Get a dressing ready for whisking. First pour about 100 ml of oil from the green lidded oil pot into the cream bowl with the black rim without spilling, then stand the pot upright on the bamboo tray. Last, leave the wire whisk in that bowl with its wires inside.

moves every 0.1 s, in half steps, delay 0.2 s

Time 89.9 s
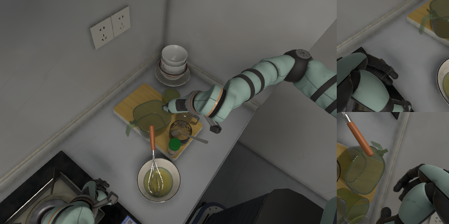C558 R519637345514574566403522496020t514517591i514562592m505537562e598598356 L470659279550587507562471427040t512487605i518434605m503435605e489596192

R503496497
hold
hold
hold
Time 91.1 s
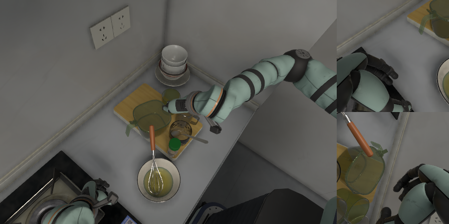C558 R519637345514574566403522496020t514517591i514562592m505537562e598598356 L470659279549587507562471427040t512487605i518434605m503435605e489596192

hold
hold
hold
hold
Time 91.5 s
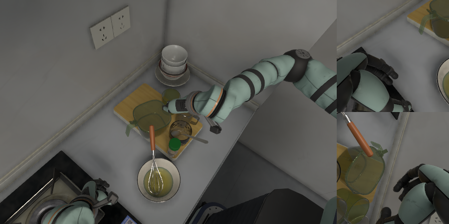C558 R519637345514574566403522496020t514517591i514562592m505537562e598598356 L470659279549587507562471427040t512487605i518434605m503435605e489596192

hold
hold
hold
hold
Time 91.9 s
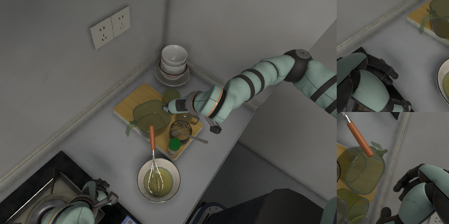C558 R519637345514574566403522496020t514517591i514562592m505537562e598598356 L470659279549587507562471427040t512487605i518434605m503435605e489596192

done
